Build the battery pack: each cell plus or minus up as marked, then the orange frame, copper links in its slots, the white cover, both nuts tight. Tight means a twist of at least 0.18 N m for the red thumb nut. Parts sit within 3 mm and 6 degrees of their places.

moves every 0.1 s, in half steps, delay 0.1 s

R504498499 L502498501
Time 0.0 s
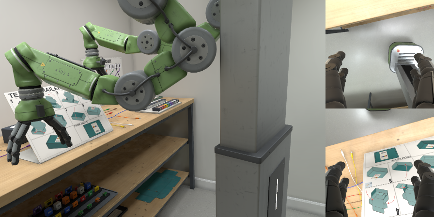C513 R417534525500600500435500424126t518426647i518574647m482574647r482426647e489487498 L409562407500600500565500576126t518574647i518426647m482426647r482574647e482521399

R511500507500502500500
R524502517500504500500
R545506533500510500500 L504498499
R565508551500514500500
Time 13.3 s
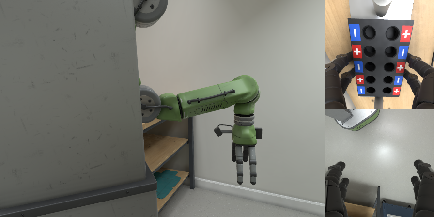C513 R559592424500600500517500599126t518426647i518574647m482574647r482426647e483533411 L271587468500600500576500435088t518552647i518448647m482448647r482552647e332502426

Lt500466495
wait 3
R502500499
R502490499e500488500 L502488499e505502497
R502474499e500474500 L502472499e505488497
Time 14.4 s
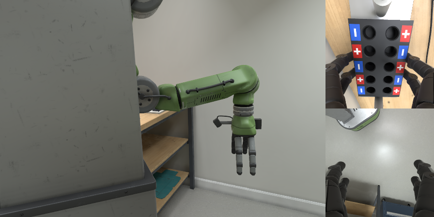C513 R559584424500600500517500598126t518426647i518574647m482574647r482426647e484525411 L271580468501600500576499435087t518551647i518448647m482448647r482551647e333497425

hold
hold
hold
hold
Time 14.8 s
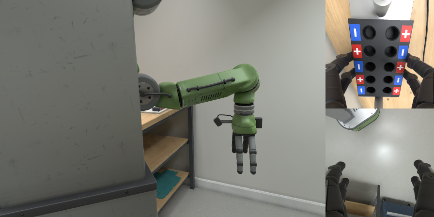C513 R559584424500600500517500598126t518426647i518574647m482574647r482426647e484524411 L271579468501600500576499435087t518551647i518448647m482448647r482551647e333496425

L503476488502504501500
L504462476502508501500
L505444458501514502500
L505428443499518502500
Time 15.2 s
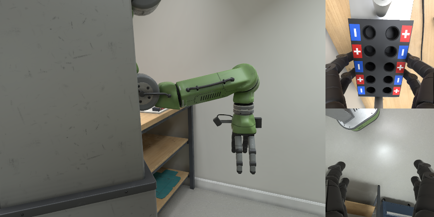C513 R558584424500600500517500599126t518426647i518574647m482574647r482426647e484524411 L271576465500600500573500432087t518551647i518448647m482448647r482551647e334500423

R505502497 L502420432500522500500
L500410432500524500500
L502414432500524500500
L502422440500522500500
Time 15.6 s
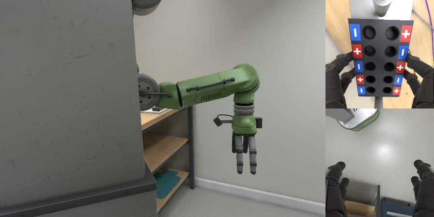C513 R559584424500600500517500598126t518426647i518574647m482574647r482426647e484524411 L271561451499600501561501420087t518551647i518448647m482448647r482551647e338506414

L502444453498516499500
L502458469498510499500
L504476486
hold
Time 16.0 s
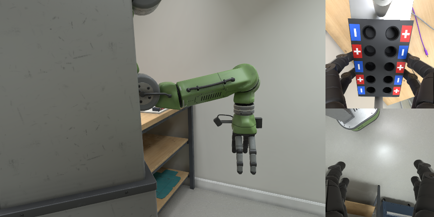C513 R559584424500600500517500599126t518426647i518574647m482574647r482426647e484524411 L270552443500600501552501414087t518551647i518448647m482448647r482551647e339505409

hold
hold
B500499500
B504496499
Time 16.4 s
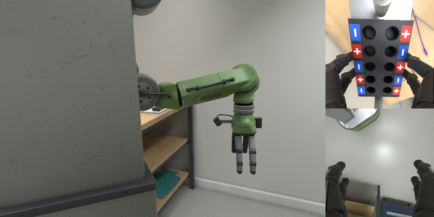C513 R558584424500600500517500599126t518426647i518574647m482574647r482426647e484524411 L270552443500600500552500415087t518551647i518448647m482448647r482551647e339505409

B511490497
B519483495
B526477493
B533471492
